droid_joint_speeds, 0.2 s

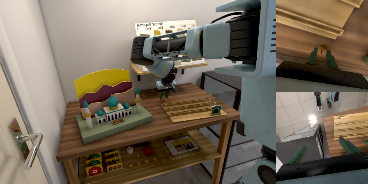R joints 100 38 -82 125 -86 97 -93, 341 -132 279, 0 0 -100, 0 100 0, 110. L joints 91 38 -113 88 -119 50 -116, 541 231 37, 35 -1 -94, 4 100 0, 30. Torso joints 505. Base. Camera -337 633 513, 88 -23 -41, -28 -96 -5

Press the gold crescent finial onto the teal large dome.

[0.00, 0.00, 0.00, 0.00, 0.00, 0.00, 0.00, 0.00, -0.02, -0.01, 0.00, -0.03, -0.01, -0.02, 0.00, 0.73, 0.000, 0.000, 0.000, 0.00]
